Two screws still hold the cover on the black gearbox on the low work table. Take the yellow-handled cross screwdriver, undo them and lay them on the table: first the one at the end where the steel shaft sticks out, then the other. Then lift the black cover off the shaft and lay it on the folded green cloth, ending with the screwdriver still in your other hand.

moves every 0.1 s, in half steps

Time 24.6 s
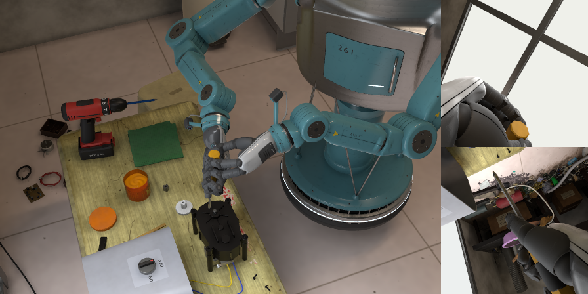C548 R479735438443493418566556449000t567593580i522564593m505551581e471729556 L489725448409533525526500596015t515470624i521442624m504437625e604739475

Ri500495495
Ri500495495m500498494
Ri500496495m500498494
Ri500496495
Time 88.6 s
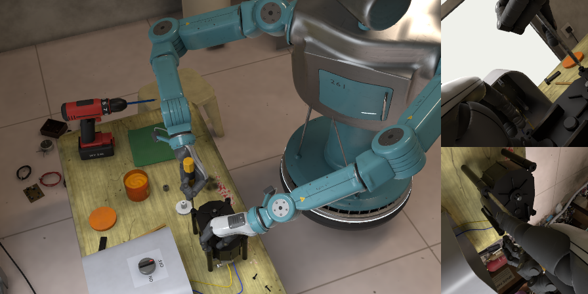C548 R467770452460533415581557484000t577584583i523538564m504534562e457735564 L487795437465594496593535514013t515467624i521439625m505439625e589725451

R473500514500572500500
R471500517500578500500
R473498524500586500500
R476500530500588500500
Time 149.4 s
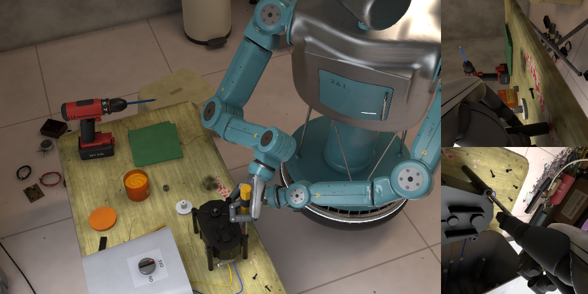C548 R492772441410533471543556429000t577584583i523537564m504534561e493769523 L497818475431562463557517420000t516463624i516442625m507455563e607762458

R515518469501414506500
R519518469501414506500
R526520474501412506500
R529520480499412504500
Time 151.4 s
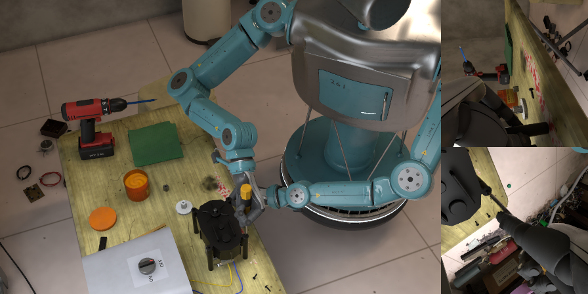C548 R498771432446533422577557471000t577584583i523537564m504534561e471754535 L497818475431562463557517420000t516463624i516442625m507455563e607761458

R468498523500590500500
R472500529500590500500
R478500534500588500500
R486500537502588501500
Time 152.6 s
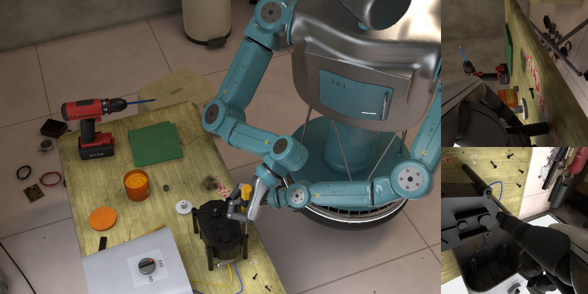C548 R491772446405532500519557420000t577584583i523537564m504534561e494764516 L497818475431562463557517420000t516463624i516442625m507455563e607761459

R504510467502418501500
R509510466502414501500
R516510467502414501500
R522510469500412503500
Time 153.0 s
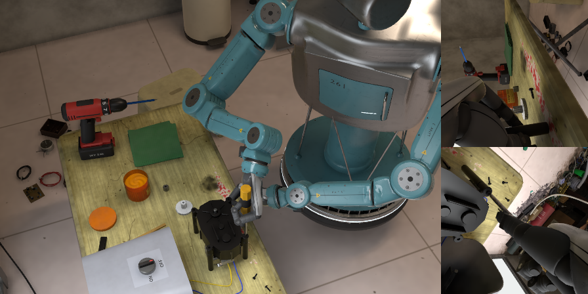C548 R494772436423533446562557446000t577584583i523537564m504534561e481762528 L497818475431562463557517420000t516463624i516442625m507455563e607761459

R527510473500412503500
R529510480499412502500 Lt507470486i506530484
R533510485499412502500
R536512490499412502500
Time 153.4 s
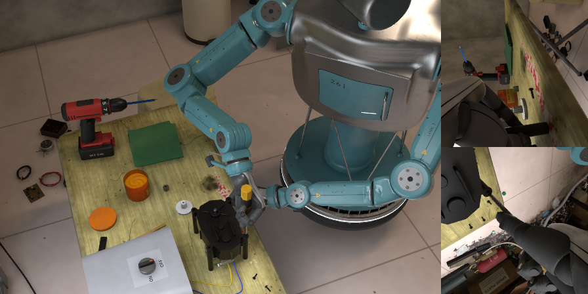C548 R503772431470534411582557494000t577584583i523537564m504534561e468751535 L497818475431562463557517420000t516463624i516442625m507455563e607761459

R535512495498414499500e474458500
R531510499498418499500e493480487
R535510505497416500500
R535508510496416499500
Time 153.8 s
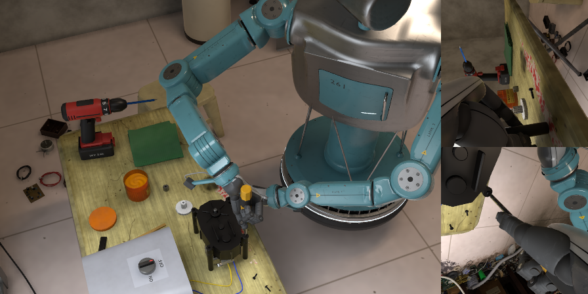C548 R512772431526534410571557542000t577584583i523537564m504534561e466745532 L497818475431562463557516420000t516463624i516442625m507455563e607761458

R524506512494440498500
hold
R503508503496492499500
R501508498498498499500
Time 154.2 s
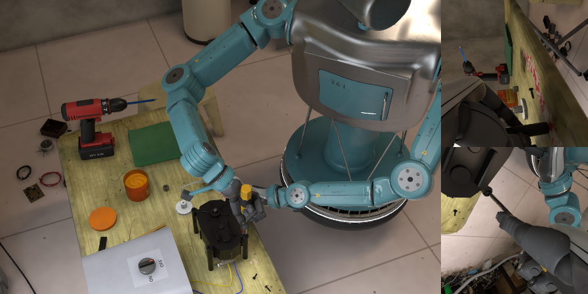C548 R515772432543533416562557554000t577584583i523537564m504534561e468745528 L497818475431562463557516420000t516463624i516442625m507455563e607761458

hold
hold
R500500500
R497494497498508499500
R482494493498538499500
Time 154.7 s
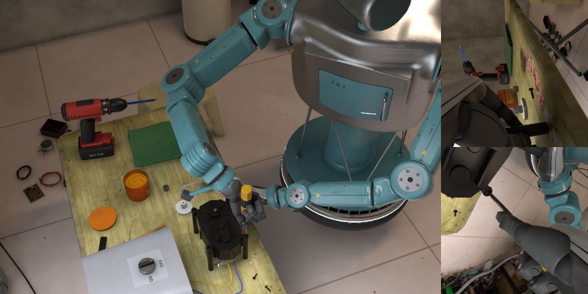C548 R515772432540534415564556553000t577584583i523537564m504534561e468745528 L497818475431562463557517420000t516463624i516442625m507455563e607762458

R471494492497568500500
R468498495497578500500
R469498501498578499500
R466500504501580498500
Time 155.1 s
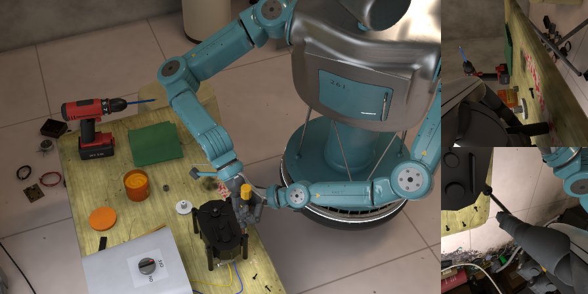C548 R506771430492533406581557513000t577584583i523537564m504534561e464744535 L497818475431562463557517420000t516463624i516442625m507455563e607761458

R467500506500582500500
R464500510500586500500 Lt505471486
R465498518498588499500
R467498525498588499500
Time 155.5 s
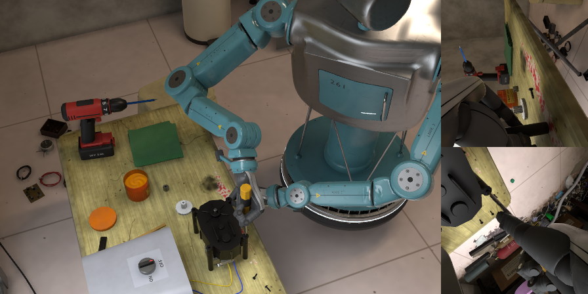C548 R497771433440533427575557465000t577584583i523537564m504534561e470753533 L497818475431562463557516420000t516463624i516442625m507455563e607761458

R472500529500588500500
R479500532502590501500
R486500537502590501500
R493500538502588501500
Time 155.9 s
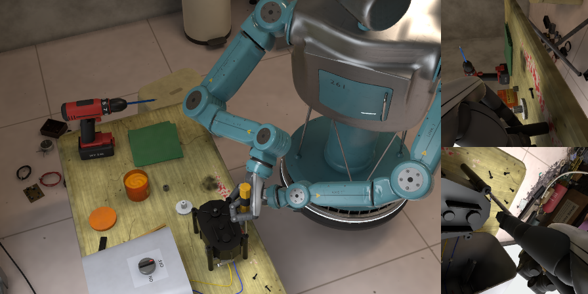C548 R491771442409533476539556427000t577584583i523537564m504534561e483760521 L497818475431562463557517420000t516463624i516442625m507455563e607761458

R497500536502584501500e577516439
R501502527503560500500e564518462
R502506514
R499510504
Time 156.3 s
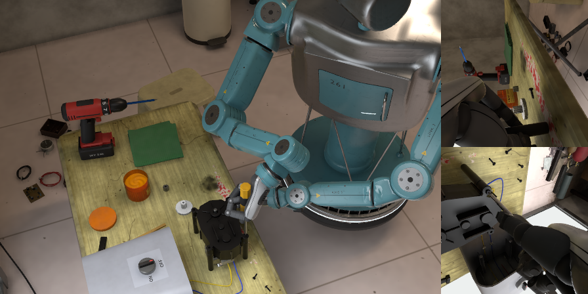C548 R490771449407533516506556417000t577584583i523537564m504534561e495763514 L497818475431562463557517420000t516463624i516442625m507455563e607761458

R500510500503500503500
R500508487503472503500
R500508474502438501500
R504508467502420501500
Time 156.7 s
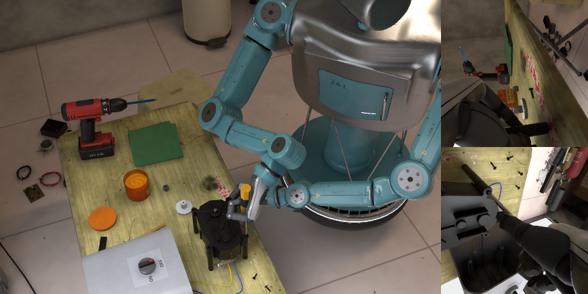C548 R490772445406533496523556421000t577584583i523537564m504534561e490763518 L497818475431562463557517420000t516463624i516442625m507455563e607761458

R510508465502414501500
R515508466502412501500
R521508471500412503500
R526508474500414503500
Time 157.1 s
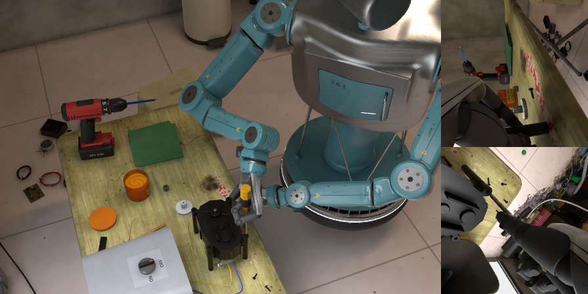C548 R494772436426533442565557449000t577584583i523537564m504534561e477759530 L497818475431562463557517420000t516463624i516442625m507455563e607761458

R530510478500412503500
R532510482500412500500
R533510488500416500500
R532510495498418499500
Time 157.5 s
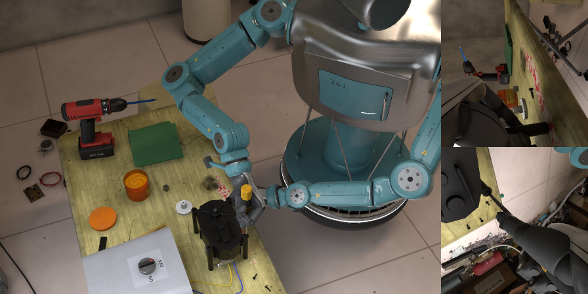C548 R503772430473534410582557497000t577584583i523537564m504534561e466748535 L497818475431562463557517420000t516463624i516442625m507455563e607762458

R533508501497420500500
R532508505497420500500
R533508506498416499500
R527502509497432497500
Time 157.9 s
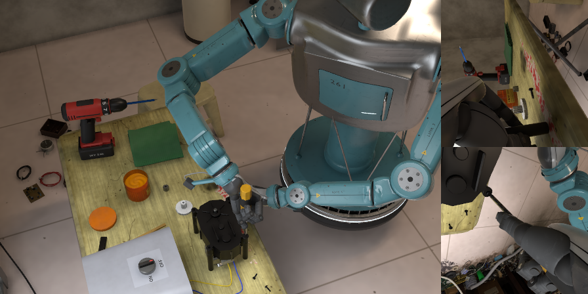C548 R512772431527534410571556543000t577584583i523537564m504534561e466743530 L497818475431562463557517420000t516463624i516442625m507455563e607762458

R515494507497464497500
R498492499497506500500
R479494491499550502500
R469498493499574502500
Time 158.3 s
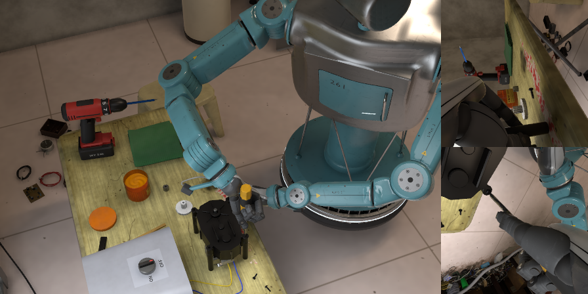C548 R512771431526534409571557541000t577584583i523537564m504534561e465743531 L497818475431562463557517420000t516463624i516442625m507455563e607762458

R468500495500578500500
R469500501500578500500
R467498506498580499500
R466498511498582499500e527548496
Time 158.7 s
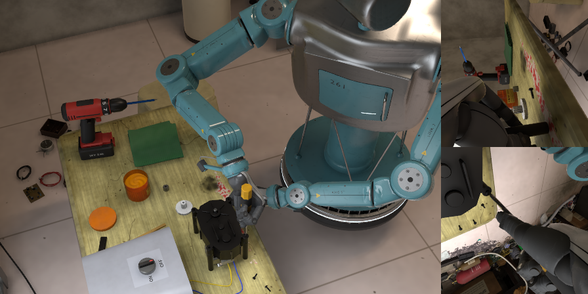C548 R503771431473533410582557496000t577584583i523537564m504534561e464744535 L497818475431562463557517420000t516463624i516442625m507455563e607761458

R465498515500586500500
R467498519500588500500
R468498523500588500500
R473500530500588500500
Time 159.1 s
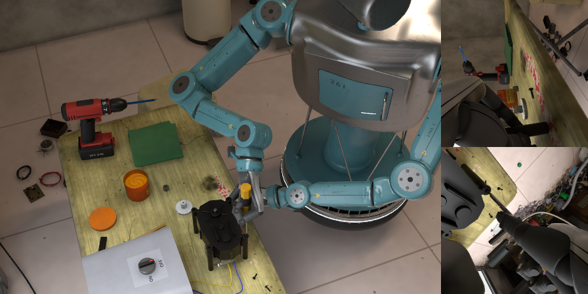C548 R494771436426533442565556449000t577584583i523537564m504534561e473754529 L497818475431562463557517420000t516463624i516442625m507455563e607761458

R481500536500588500500
R488500537502586501500
R495500535502580501500
R499500530502574501500e574522449
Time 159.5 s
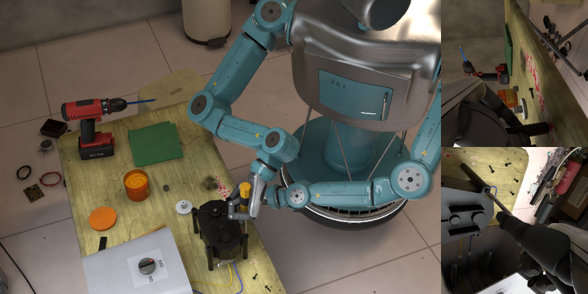C548 R490771445406533494524556421000t577584583i523537564m504534561e486759517 L497818475431562463557517420000t516463624i516442625m507455563e607761458

R500502523503552500500e572534471
R503508513e548528492
R501510506e522516502
R502510501503500503500e506506502
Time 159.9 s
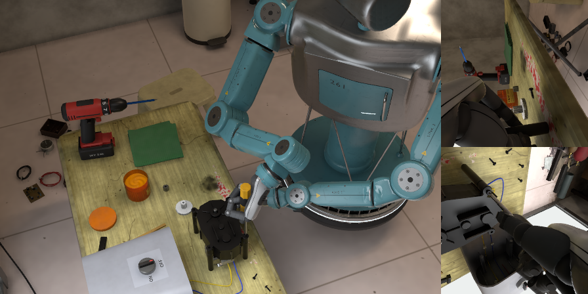C548 R490772449407533516506556417000t577584583i523537564m504534561e496765514 L497818475431562463557517420000t516463624i516442625m507455563e607762458

R500508490503476503500
R499508476502442501500
R504508467502420501500
R509508466502414501500
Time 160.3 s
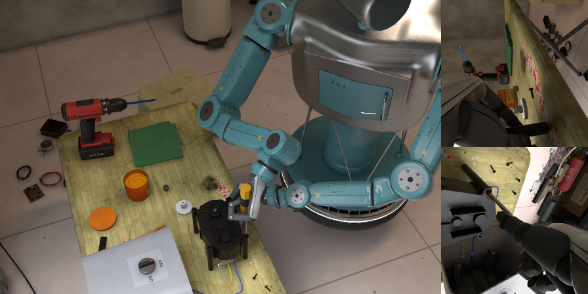C548 R491772443407533483533556424000t577584583i523537564m504534561e489765521 L497818475431562463557517420000t516463624i516442625m507455563e607762458

R514508467502414501500
R521508468502412501500
R527508473500412503500
R529508480499412502500
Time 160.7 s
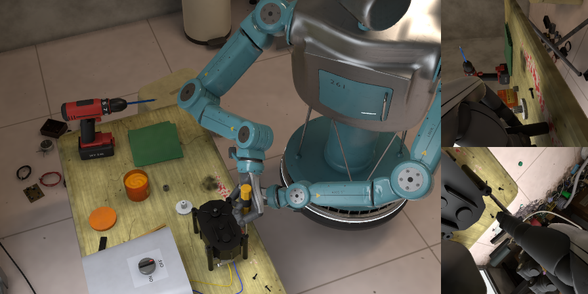C548 R496772434434533432571557459000t577584583i523537564m504534561e475759532 L497818475431562463557517420000t516463624i516442625m507455563e607762458

R532510482500412500500
R534510486500412500500
R535510492500414500500
R531510499498418499500
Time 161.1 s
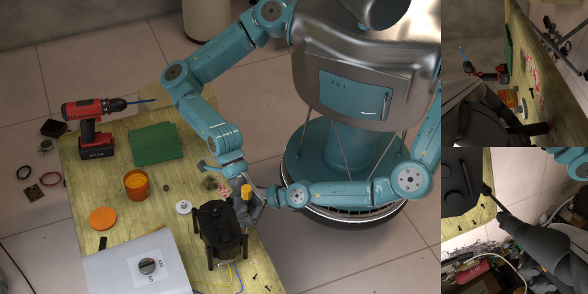C548 R506772430487534407582557509000t577584583i523537564m504534561e466747535 L497818475431562463557517420000t516463624i516442625m507455563e607762458

R532510505498418499500
R535508510497414500500
R530502511496432499500
R512494507
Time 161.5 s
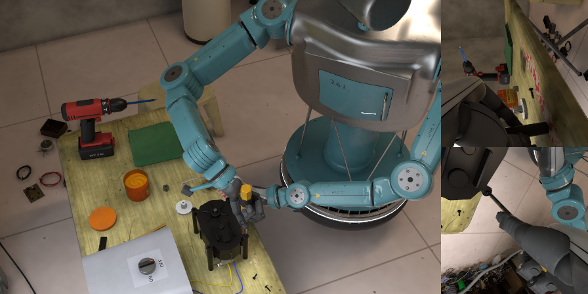C548 R514772432538534414565556551000t577584583i523537564m504534561e467744529 L497818475431562463557517420000t516463624i516442625m507455563e607762458

R494492498498512499500
R478494490500554500500
R468500492500576500500
R467500496500580500500
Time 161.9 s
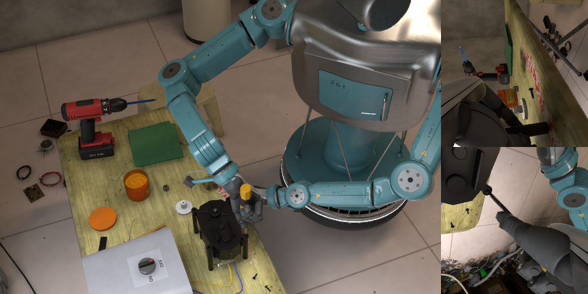C548 R509771430510534406577557529000t577584583i523537564m504534562e465744533 L497818475431562463557517420000t516463624i516442625m507455563e607762458

R468500502500580500500e503518518
R465500505500584500500
R463498511498586499500
R465496518497588500500
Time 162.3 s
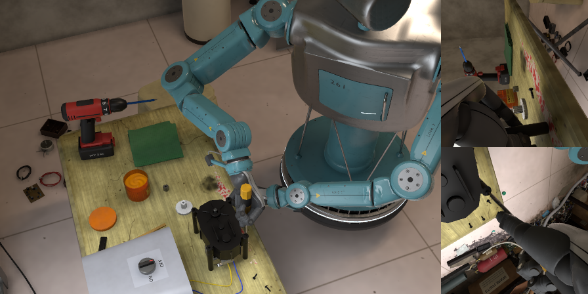C548 R500771431456533416580557481000t577584583i523537564m504534562e468750535 L497818475431562463557517420000t516463624i516442625m507455563e607762458

R467498522500590500500
R470500527500590500500
R481500526500570500500
R493500515502536501500
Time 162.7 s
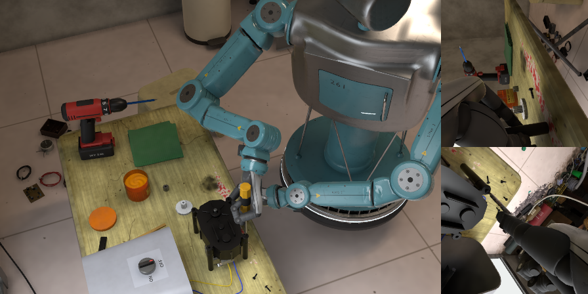C548 R493771438417533454556556439000t577584583i523537564m504534562e478758527 L497818475431562463557517420000t516463624i516442625m507455563e607762458

hold
hold
hold
R494500513500534500500
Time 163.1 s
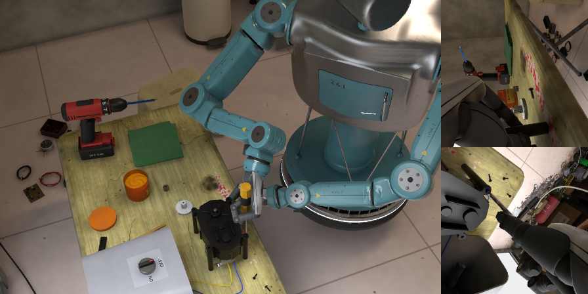C548 R492771439415533459553557437000t577584583i523537564m504534562e479759525 L497818475431562463557517420000t516463624i516442625m507455563e607762458

R490500528500570500500
R494500536500584500500
R497500536500580500500e577518446
R501502524500552500500e559518468
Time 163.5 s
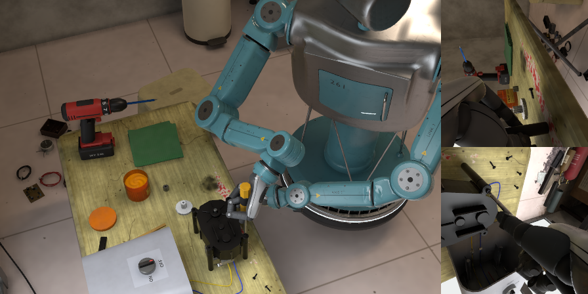C548 R490771447406533507513556418000t577584583i523537564m504534562e492762515 L497818475431562463557517420000t516463624i516442625m507455563e607762458

R504506511503522500500e530512488
R500508503
R500510497502494501500
R500508484502464501500
